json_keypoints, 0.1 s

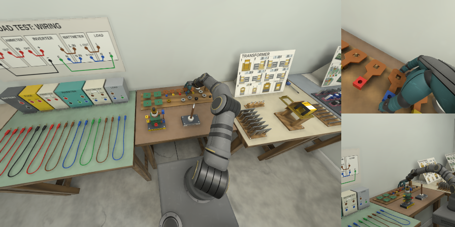R 674 -91 18, 0 39 -92, 100 -1 0, 46, tips 13 0 105, 13 79 106, 5 37 53. Base. Head -10 52. Camera 14 145 613, 61 -11 -79, -17 -99 0
{"arm": {"points": [674.1, -137.8, 128.2, 641.6, -90.6, 17.8, 707.2, -91.5, 17.6], "thumb": [12.7, -0.1, 104.9], "index": [12.6, 78.9, 106.0], "middle": [5.3, 37.3, 53.3]}, "base": [0.0, 0.0, 0.000], "head": [-0.173, 0.909]}

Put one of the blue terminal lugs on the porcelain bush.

{"arm": {"points": [670.6, -137.0, 149.5, 643.1, -91.4, 39.0, 693.2, -89.2, 38.9], "thumb": [12.9, 12.9, 105.6], "index": [13.0, 67.0, 107.3], "middle": [5.3, 37.4, 53.3]}, "base": [-0.2, 0.0, 0.000]}
